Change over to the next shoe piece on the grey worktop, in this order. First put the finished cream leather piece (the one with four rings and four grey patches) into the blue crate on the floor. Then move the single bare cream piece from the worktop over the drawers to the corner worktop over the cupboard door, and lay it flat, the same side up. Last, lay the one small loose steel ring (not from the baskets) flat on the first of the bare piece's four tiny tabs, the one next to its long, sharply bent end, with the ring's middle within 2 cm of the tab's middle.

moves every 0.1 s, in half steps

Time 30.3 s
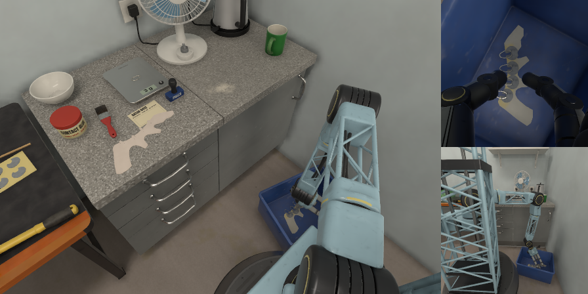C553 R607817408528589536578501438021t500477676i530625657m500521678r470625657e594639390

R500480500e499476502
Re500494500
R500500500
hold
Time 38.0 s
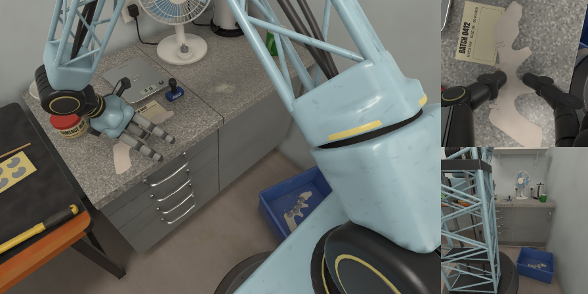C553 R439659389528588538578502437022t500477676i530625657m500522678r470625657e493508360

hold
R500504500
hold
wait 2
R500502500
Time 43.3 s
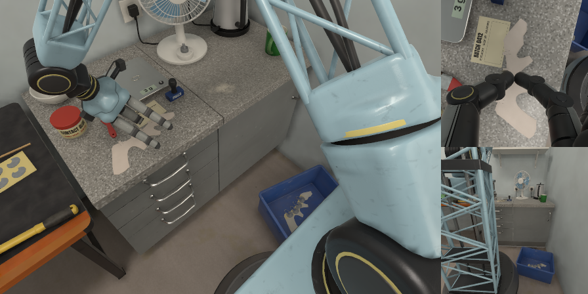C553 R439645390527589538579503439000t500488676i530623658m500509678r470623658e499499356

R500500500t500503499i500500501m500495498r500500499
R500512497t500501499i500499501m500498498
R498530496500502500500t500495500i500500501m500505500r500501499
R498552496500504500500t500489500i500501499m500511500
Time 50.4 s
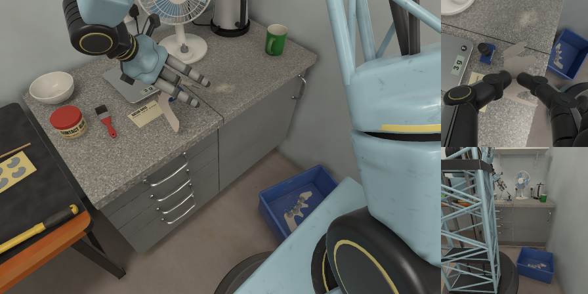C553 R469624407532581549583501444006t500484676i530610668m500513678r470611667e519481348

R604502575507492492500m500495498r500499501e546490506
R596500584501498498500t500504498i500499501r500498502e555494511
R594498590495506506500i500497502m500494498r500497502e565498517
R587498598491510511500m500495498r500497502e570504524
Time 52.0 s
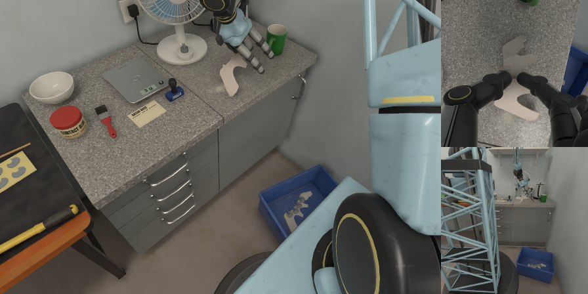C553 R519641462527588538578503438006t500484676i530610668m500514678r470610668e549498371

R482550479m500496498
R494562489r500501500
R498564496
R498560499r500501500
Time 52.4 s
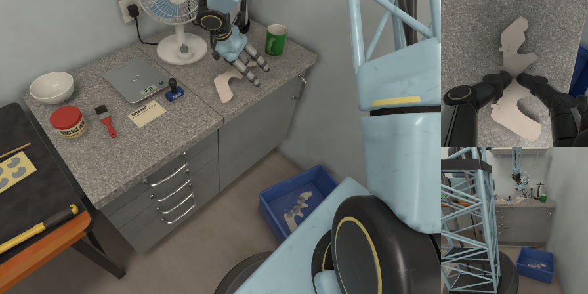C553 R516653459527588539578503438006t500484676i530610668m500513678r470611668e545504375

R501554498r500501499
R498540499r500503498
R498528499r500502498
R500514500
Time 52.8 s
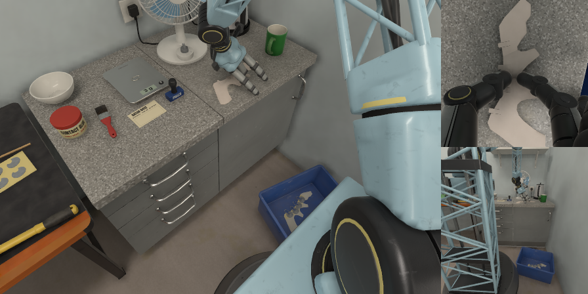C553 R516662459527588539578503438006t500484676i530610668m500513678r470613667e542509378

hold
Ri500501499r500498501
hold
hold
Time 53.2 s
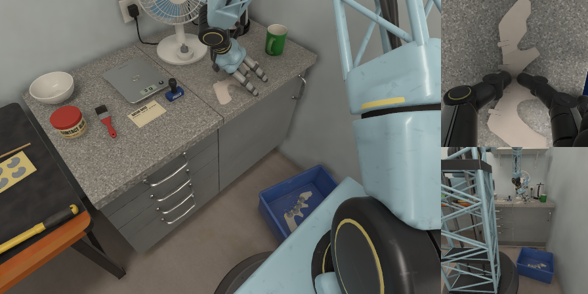C553 R516662458527588539578503438006t500484676i530610668m500513678r470611667e542509378

hold
Rt500502499i500501499m500497499r500501500
Rt500496500i500507496m500503500r500506496
Rt500490500i500512491m500510500r500512491
Rt500489500i500512491m500512500r500512490
Rt500491500i500506495r500508493
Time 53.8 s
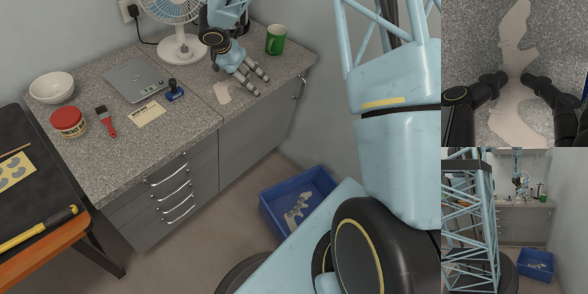C553 R516662459527588539578503438021t500477676i530620662m500521678r470621660e542509378

hold
Ri500503497
hold
hold
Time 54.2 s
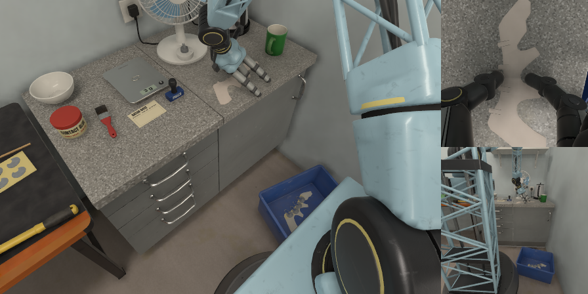C553 R516662459527588539578504438030t500472676i530624658m500525678r470624657e542509378

hold
R498488499502504501500e508494497
R496470499506508505500
R490442496511516509500
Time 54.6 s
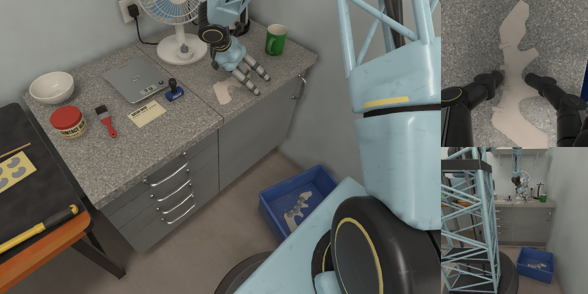C553 R515659458527588540576507435030t500472676i530625657m500525678r470624657e543508377

R484418494514522512500
R477396493518528516500
R471386491520530517500e498426442
R457390486521532518500e489434443
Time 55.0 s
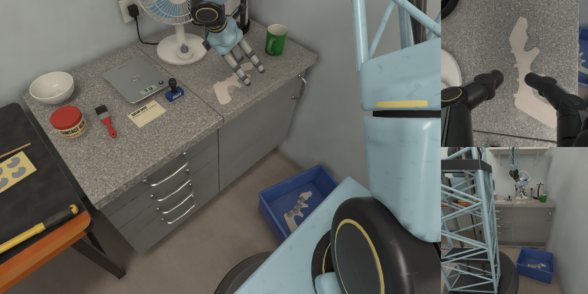C553 R510638457525585547560524424030t500472676i530625657m500525678r470624657e542495368

R435404480521532518500e474446448
R410428475521534518500
R392454469521532518500
R383478469521532518500
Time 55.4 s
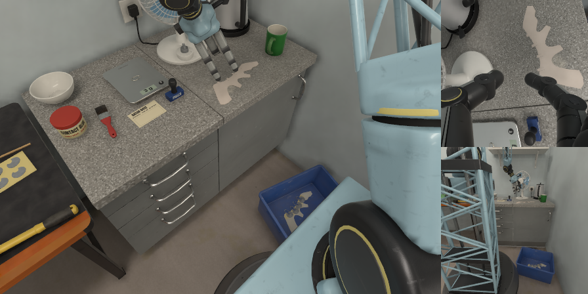C553 R495625452525581552540540418030t500472676i530625657m500525678r470624657e534486359

R379494471521532518500e422516495
R380498479517534517500e425528506
R384502486510536519500e434536514
R391498497500536521500e449542522
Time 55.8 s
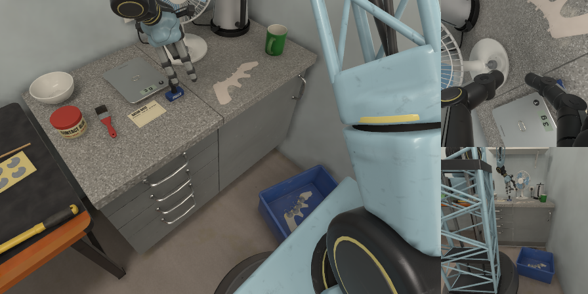C553 R471624448527578556514554417030t500472676i530625657m500525678r470624657e519491359

R397500502489536522500
R400498511482536524500
R403502516480536525500
R408510520482536524500
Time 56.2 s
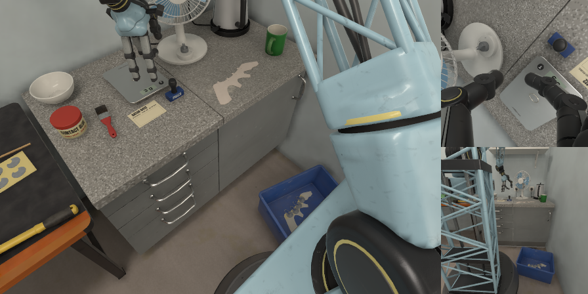C553 R448625450526589538480543412030t500472676i530625657m500525678r470624657e512502366

R411524520482536524500
R418542518480536525500
R429558517480536525500
R444570515483536525500
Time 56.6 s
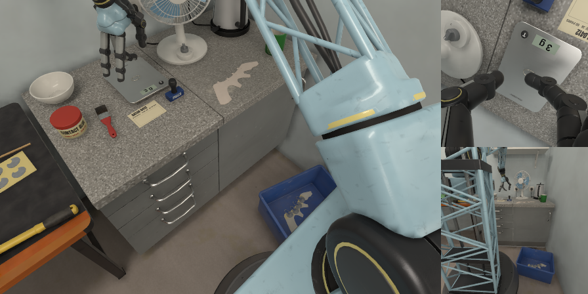C553 R434632452520596521455528415030t500472676i530625657m500525678r470624657e505519374

R454582513483536525500e493590542
R467584511483534525500e504586541
R477582511485532524500e511578536
R482566508488526519500
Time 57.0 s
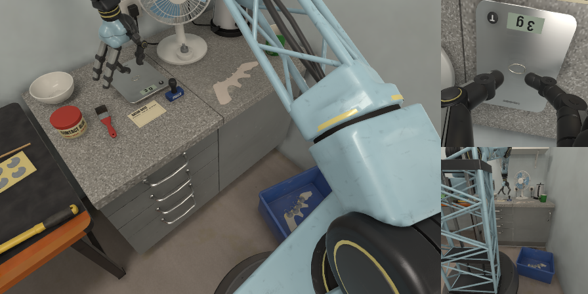C553 R426648454508600506433510427030t500472676i530625657m500525678r470624657e504537381

R488548505491518513500
R493528502495510509500
R499514502
R500502500500502503500
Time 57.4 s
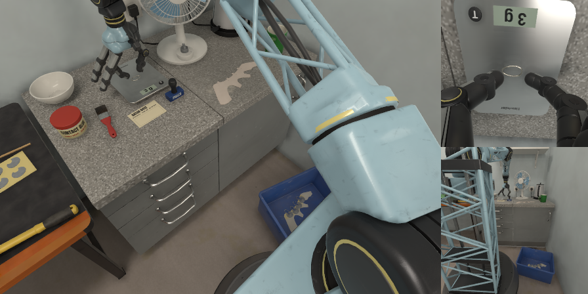C553 R424655454502600501426502433030t500472676i530625657m500525678r470624657e504543384

hold
hold
hold
R503504500
R503506500500502500500
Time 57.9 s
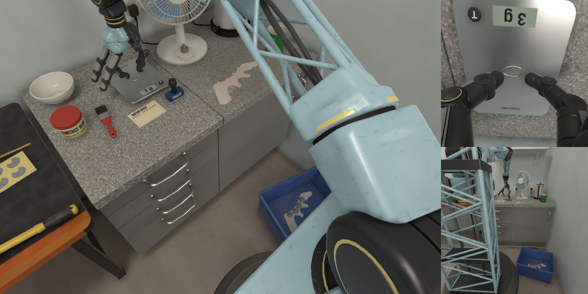C553 R424656454501600501425502434030t500472676i530625657m500525678r470624657e505543384

R503508500
R502508501500504500500
R502508501
R502508501500504500500
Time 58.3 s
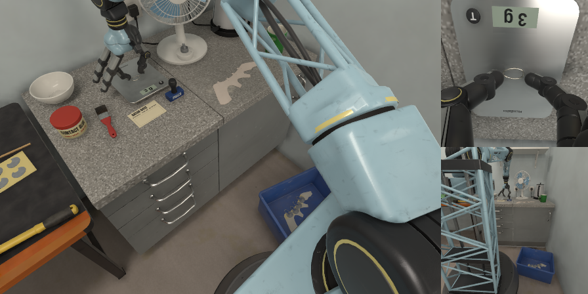C553 R424657455501600501424502435030t500472676i530625657m500525678r470624657e505544384

R501508498
R501510498
R500512500
R500512500
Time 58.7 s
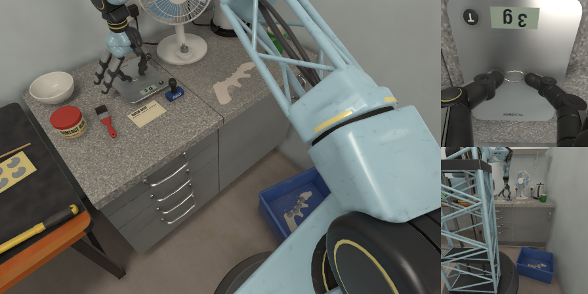C553 R425660455501600501423502436030t500472676i530625657m500525678r470624657e504545384

R500512500
R500500500
hold
Rm500500501
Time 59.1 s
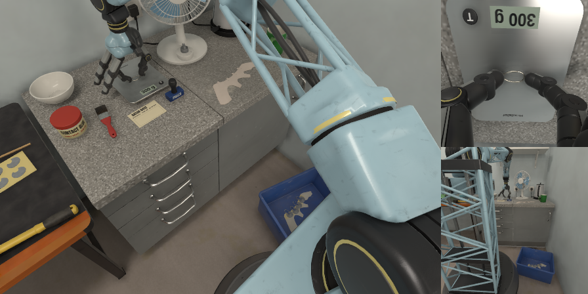C553 R425660455501600501423502436030t500472676i530625657m500525678r470624657e504545384

hold
hold
hold
hold
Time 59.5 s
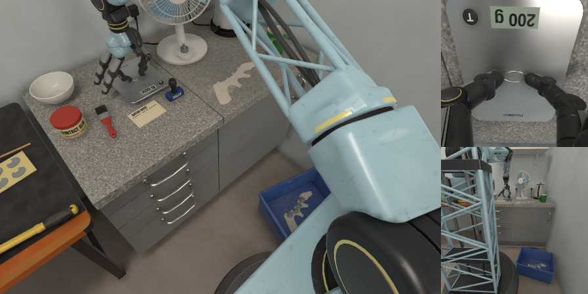C553 R425660455501600501423501436030t500472676i530625657m500525678r470624657e504545384

R500502500
hold
Rm500501500
hold
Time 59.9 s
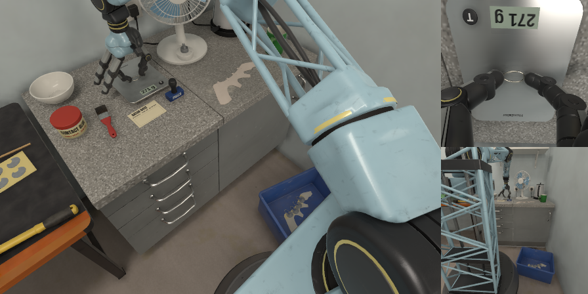C553 R425660455501600501423501436030t500472676i530625657m500525678r470624657e504545384

hold
R500502500500496500500t500503500m500496500
R499500502500492500500t500505500m500495500
R499502502500492500500
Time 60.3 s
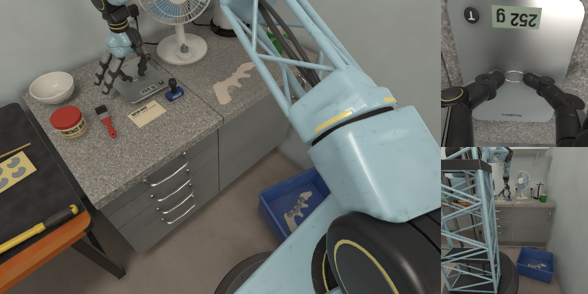C553 R425660455501600501425501433024t500475676i530625657m500522678r470624657e504545385

Rt500505500m500495500
Rt500505500m500495500
Rt500505500m500495500
Rt500505500m500495500
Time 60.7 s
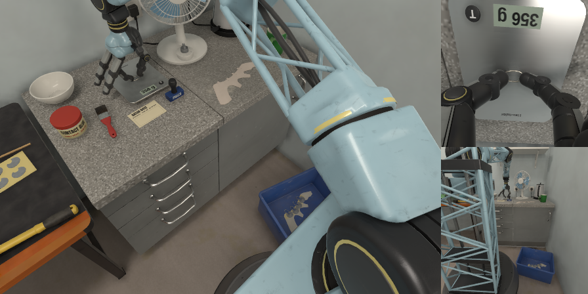C553 R424660455501600501426501433014t500480676i530625657m500517678r470624657e504546385

Rt500505500m500495500
Rt500502500m500499500
Rt500501499i500498502m500498499r500498502
Ri500496504r500496503
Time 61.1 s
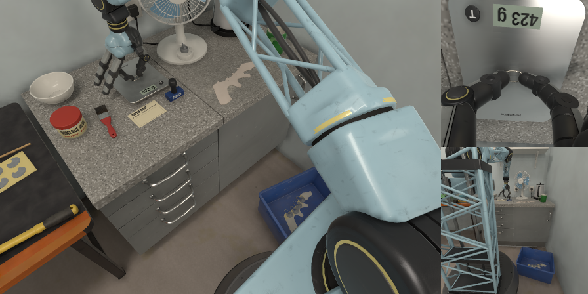C553 R424660455501600501426501433012t500481676i530624657m500516678r470624658e504545385

Ri500495504r500495504
Ri500497503r500496503
hold
Ri500498501r500498502
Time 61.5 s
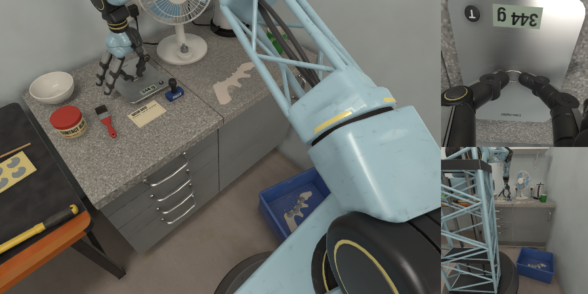C553 R424660455501600501426501433013t500480676i530621661m500516678r470619661e504546385

Rt500502500i500499501m500497499r500498502
R500500500i500498502m500496499r500496503
R503490500t500503499i500496503r500496503
R504474498i500499501
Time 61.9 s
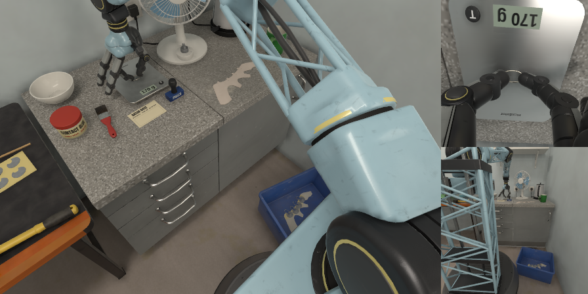C553 R425659455501600501426501433012t500480676i530617664m500516678r470615664e504545385

R513452501503496508500i500499500r500498502
R525434498508492518500i500499500
R545422500512490526500
R556414496513488533500i500497502r500498501
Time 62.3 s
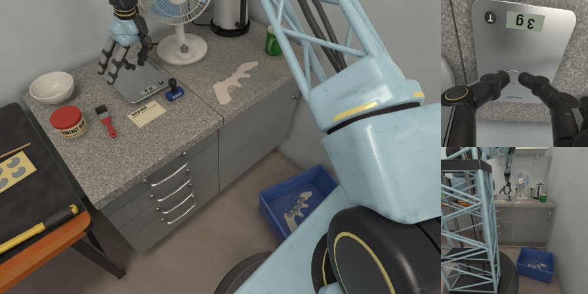C553 R430646455488599507430497429011t500481676i530615664m500516678r470614666e516531384

R568420496515486534500e638398485
R588438497515486537500e637406477
R602460496514486536500e636422473
R603482498513486533500e630450479
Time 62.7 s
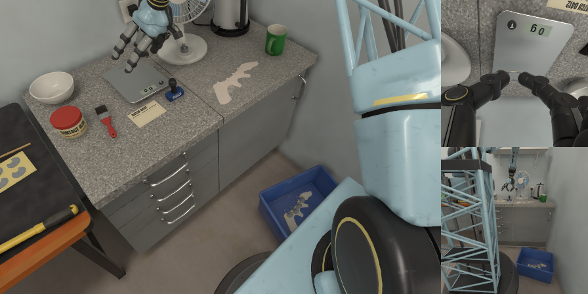C553 R444635454467593514438490423011t500481676i530613666m500515678r470612666e542512380

R595494498512488529500e628480487
R589500498510488528500e627502495
R599500499507488514500e606498489
R613498498501486496500
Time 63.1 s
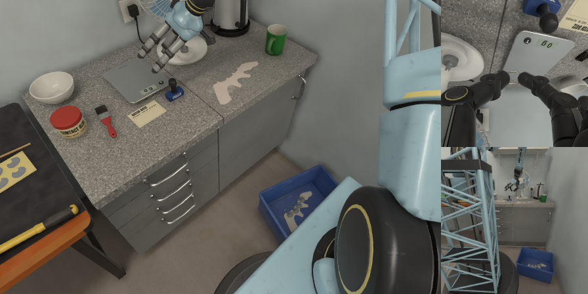C553 R465634453451586517447487416011t500481675i530613666m500515678r470612666e565508377

R619500498496486478500
R620506496492486466500
R613526498490488460500
R600550498490488457500
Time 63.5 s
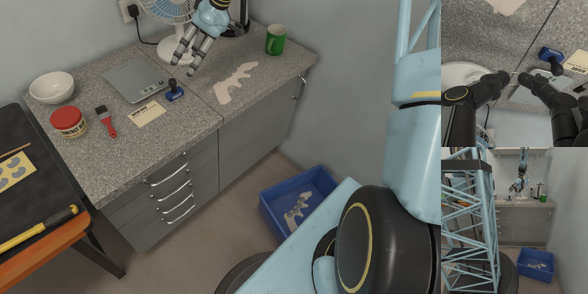C553 R486636453467594511453493412010t500481675i530613666m500515678r470612666e570504374

R578578499490488457500
R555596501492488458500
R534596501492490464500m500498499
R523586501494492468500
